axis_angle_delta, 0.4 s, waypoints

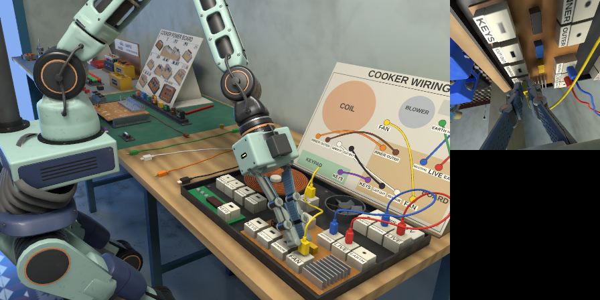R 243 -533 865, -5 -64 -77, 100 -3 -4, 11. Base. Camera -195 -942 1257, 53 76 -38, 82 -58 0

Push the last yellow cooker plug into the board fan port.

position: 0.0 -0.1 -1.5; rotation: 0.99 -0.16 0.01 1.1; gripper: 0.0
base: 0.0 0.0 0.0
